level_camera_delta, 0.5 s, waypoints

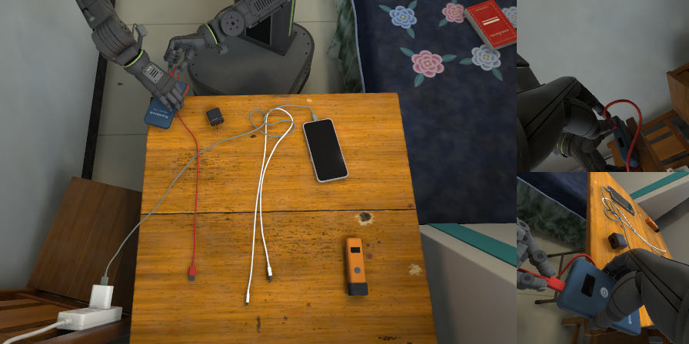R -237 883 526, -2 100 -5, 88 -1 -48, 63, tips 2 1 104, 16 76 106, 2 77 105, -11 81 102, -23 70 92. L -233 885 605, -35 18 -92, 94 10 -34, 0, tips 13 -31 104, 14 -45 106, 5 -37 60, -8 -34 54, -18 -33 49. Base. Camera 1551, 0 94 34, 100 0 0

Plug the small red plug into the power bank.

R498502498501494501485t512544494i501474497m501482497r500492501l500501500 L501501501500500500500t500498500i500503499m500500500r500500500l501500499 B500500500
